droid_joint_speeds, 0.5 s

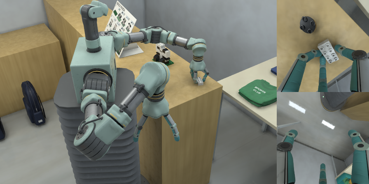R joints 170 81 -131 118 -136 164 118, 278 -442 1291, 0 0 -100, 89 46 0, 142, tips 0 -82 147, 71 41 147, -71 41 147. L joints 73 43 -79 76 -134 103 6, 571 317 968, 0 0 -100, 100 10 0, 29, tips 0 45 147, 9 -6 146, -10 -6 147. Torso joints 486. Base. Camera 240 -1233 2048, -2 80 -59, 100 -2 -5

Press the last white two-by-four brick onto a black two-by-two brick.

[0.00, 0.00, 0.00, 0.00, 0.00, 0.00, 0.00, 0.00, 0.000, 0.000, 0.000, 0.000, 0.000, 0.000, 0.000, 0.000, 0.000, 0.00, 0.00, 0.00, 0.00, 0.00, 0.00, 0.00, 0.93, 0.000, -0.038, -0.009, -0.037, 0.024, -0.027, 0.039, 0.025, -0.029, 0.000, 0.000, 0.000, 0.000]
